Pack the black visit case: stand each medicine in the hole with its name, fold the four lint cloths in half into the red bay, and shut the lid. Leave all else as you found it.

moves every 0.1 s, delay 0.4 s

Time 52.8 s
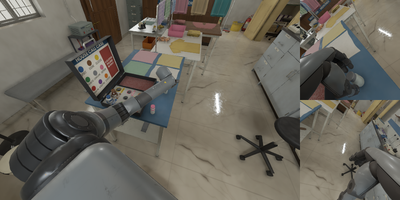C549 R600567259500600500559500581096t517487622i529606623m506607625r482607621e579516150 L531645410500600500469500405043t517483624i526423625m506423625r487460566e463605320 E535549

Lt500494500i499506500m500506500
hold
Lt500494500i499507500m500506500
Lt500495500i499507500m500506500
Lt500496500i499507500m500506500
Lt500496500i499507500m500506500
L500500500500501500500t500496500i499507500m500506500
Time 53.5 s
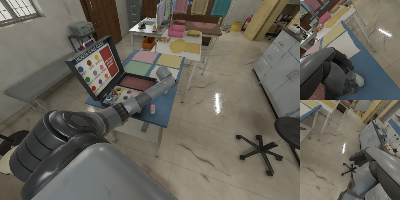C549 R600567259500600500559500581096t517487622i529606623m506607625r482607621e579516150 L531645410500600500469500405033t517478624i526428625m506429625r487460566e462605320 E535549

Lt500496500i499507500m500506500
Lt500500499i500502499m500506500
Lt501494498i500505498m500502498
Lt501488497i500506498m500503498r500499498
Lt501485497i499506498m500503498r500500497
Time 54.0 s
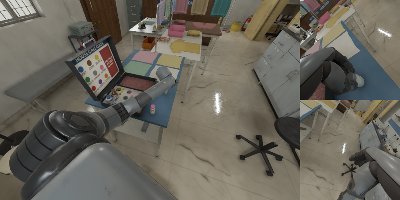C549 R600567259500600500559500581096t517487622i529606623m506607625r482607621e579516150 L531645410500600500468500405020t517473624i525438626m506437625r487460566e462605320 E535549

Lt501487497i499507498m500504498
Lm500505498r500500497
Lr500500497
Lt502488497r500500497
Lt502487497i499508498r500500497
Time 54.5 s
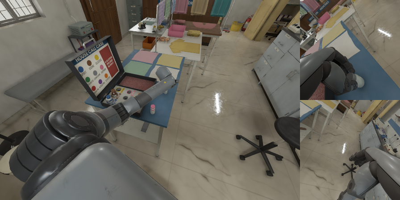C549 R600567259500600500559500581096t517487622i529606623m506607625r482607621e579516150 L531645410500600500468500405017t516472623i525439625m506438625r487460564e462605320 E535549

L500493500i499508497m500506497e497497503
L500483500i499509497r500499497
L499472500
L498462500
L492461498500499500500m500505498r500499499
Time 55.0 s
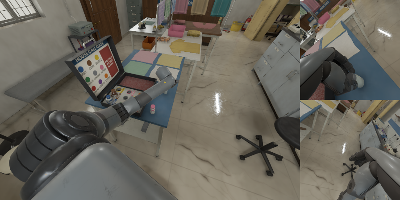C549 R600567259500600500559500581096t517487622i529606623m506607625r482607621e579516150 L531644410500600500468500405017t517472623i525439625m506438625r487460560e462605320 E535549

L481467494
L470478492499498501500
L463489490499497500500
L459498489500496500500
L459501488500497500500
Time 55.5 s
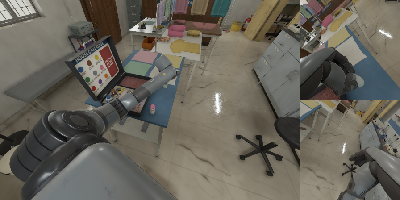C549 R600567259500600500559500581096t517487622i529606623m506607625r482607621e579516150 L528627409500600501469501405017t517472624i525439625m506439624r487458557e460602323 E535549

L459500488499497500500
L459500489499497501500
L459500489500497501500
L459501488499496500500
L459500488499496500500
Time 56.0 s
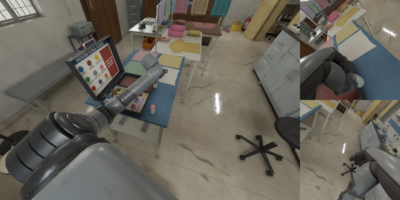C549 R600567259500600500559500581096t517487622i529606623m506607625r482607621e579516150 L508623404501600501474501403017t517472624i525439625m506439624r487458557e446606317 E535549

L459500489500497501500e473500481
L459500489500497501500
L459500489499497500500
L459500489499497500500
L459500489500496500500
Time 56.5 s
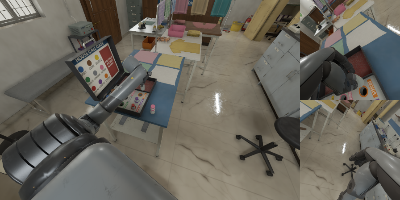C549 R600567259500600500559500581096t517487622i529606623m506607625r482607621e579516150 L484623397500600500481500402017t517472624i525439625m506439624r487458557e431609307 E535549

L463506490500495500500t501486496r500499500
L469517491500495500500
L479522494500496501500
L491521497499496501500
L499514500
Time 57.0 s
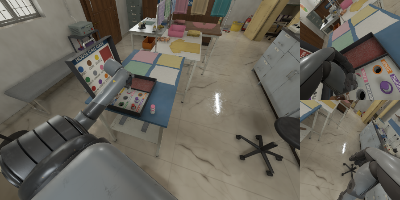C549 R600567259500600500559500581096t517487622i529606623m506607625r482607621e579516150 L461623391500600501488501401017t517472624i525439625m506439624r487458557e418609295 E535549

L501506500500499500500
L500501500
hold
hold
L501502500
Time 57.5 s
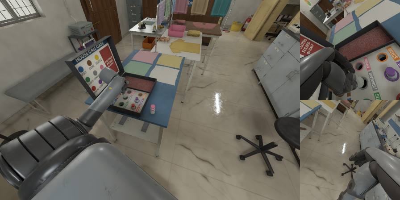C549 R600567259500600500559500581096t517487622i529606623m506607625r482607621e579516150 L454633389500600500494500400017t516472623i525439625m506439624r486457557e416611287 E535549

L502505501
L501507501
L500508500
L500509499
L500510500
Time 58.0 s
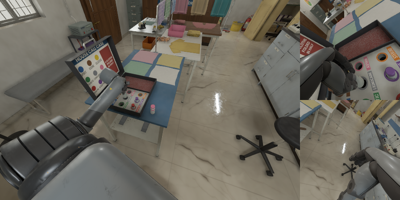C549 R600567259500600500559500581096t517487622i529606623m506607625r482607621e579516150 L454634389500600500494500400017t516472623i525439625m506439624r486457557e416611287 E535549

L500510500
L501509500
L501509500
L500509500
L499506500
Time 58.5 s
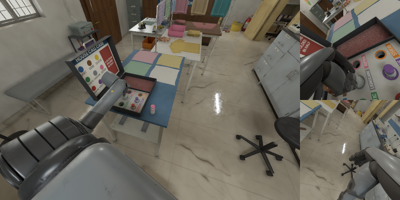C549 R600567259500600500559500581096t517487622i529606623m506607625r482607621e579516150 L454639390500600500494500400017t516472623i525439625m506439624r486457557e417612285 E535549

hold
hold
hold
Lt501493499i500504499m500503499
Lt500499500i500501500m500501500
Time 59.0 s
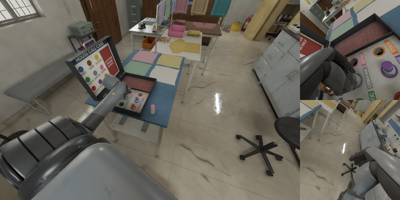C549 R600567259500600500559500581096t517487622i529606623m506607625r482607621e579516150 L454643390500600500494500400017t516472623i525439625m506439624r486457557e417613284 E535549

Lt500501500i500499500m500499500
Lt500501500i500498500m500498500
Lt500502500i500498500m500497500
Lt500502500i500497500m500497500
Lt500508500i501489500m500491500r500501504
Lt500506500m500491500r500501505
Lt501504500i501492499r500501505
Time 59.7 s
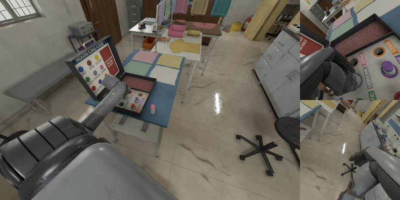C549 R600567259500600500559500581096t517487622i529606623m506607625r482607621e579516150 L454643390500600500494500400021t516474624i525438625m506437625r486457557e417613284 E535549

Lr500501505
Li500499500r500501504
Lr500501504
Lt500499500
hold
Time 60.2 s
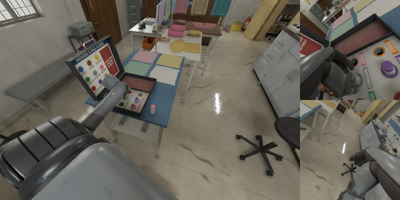C549 R600567259500600500559500581096t517487622i529606623m506607625r482607621e579516150 L454643390500600500494500400038t516481624i526427625m506427625r487458561e417613284 E535549

hold
L500489500t500505500i500495500m500495500
L501478499t500506500m500494500
L504470498
L509468495
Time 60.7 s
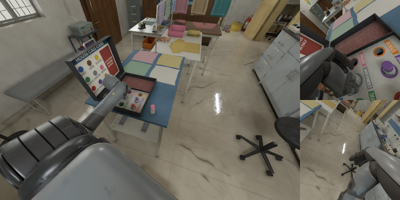C549 R600567259500600500559500581096t517487622i529606623m506607625r482607621e579516150 L454643390500600500494500400038t517480624i526426625m506426625r487460566e417613284 E535549

L520477489500503500500
L530489483500506500500
L534497480500506500500e502502500
L535499480500505500500
L535500480499506500500
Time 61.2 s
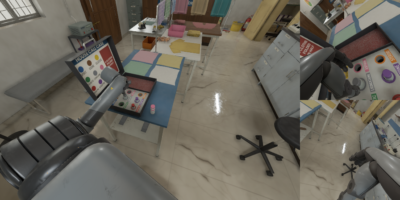C549 R600567259500600500559500581096t517487622i529606623m506607625r482607621e579516150 L458630388500600500494500400049t517486624i526421625m506420625r487460567e417611287 E535549

L535500481499506500500
L535500481500505500500
L535500480500505499500
L535500480500506499500
L534501480499506500500
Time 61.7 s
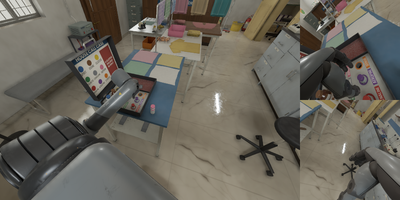C549 R600566259500600500559500581096t517487622i529606623m506607625r482607621e579516150 L477628377500600500482500402049t517486624i526421625m506420625r487460567e419613287 E535549

L534504481499506500500
L531509483500505500500
L521521489500503500500
L510532495
L502529498
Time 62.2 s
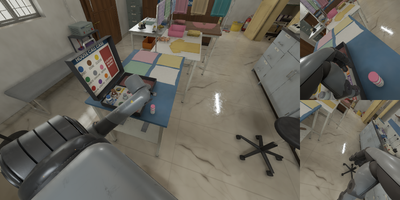C549 R600567259500600500559500581096t517487622i529606623m506607625r482607621e579516151 L496628366500600500472500404049t517486624i526421625m506420625r487460567e425615289 E535549

L500519499500500499500
L500510500
hold
L500500500
hold
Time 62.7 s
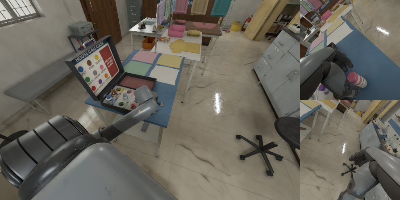C549 R600567259500600500559500581096t517487622i529606623m506607625r482607621e579516150 L504640362499600500468500405049t517486624i526421625m506420625r487460567e427617286 E535549

Lt500495500i500504500m500503500
Lt500493500i499506500m500505500
Lm500506500
Lt500495500i499507500m500506500
Lt500496500i499507500m500506500
Lt500496500i499507500m500506500
